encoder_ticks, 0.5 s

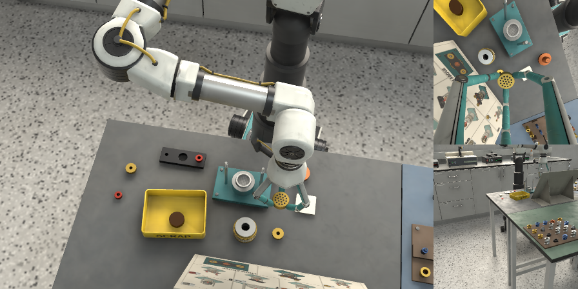R joints 78 14 -101 111 73 -81 -29, 436 102 925, 1 1 -100, -63 78 0, 34, tips 0 -22 199, 20 12 199, -21 12 199. Torso joints 477. Base. Camera 941 133 2065, -46 -17 -87, -33 94 -1
2934,2203,895,3309,2874,1129,1714,34,0,-22,199,20,12,199,-21,12,199,477,0,0,2048

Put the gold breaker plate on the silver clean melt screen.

2920,2385,859,3521,2809,1120,1752,19,0,-4,193,-3,-1,191,3,-3,190,477,0,0,2048
